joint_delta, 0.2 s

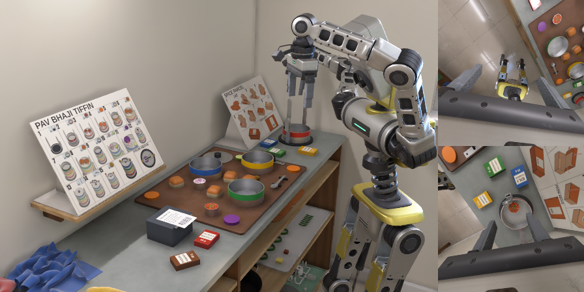R joints 68 124 -66 56 107 -101 -93, 46 -727 266, 14 8 -99, 50 -87 0, 60. L joints 158 13 -130 67 -25 106 -141, 389 109 507, 0 0 -100, 0 -100 0, 110. Torso joints 477. Base. Camera 957 1390 928, -23 -90 -38, -97 25 0

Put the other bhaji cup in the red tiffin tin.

R481534536619531500599510 L500499500498500501500500 B500500500
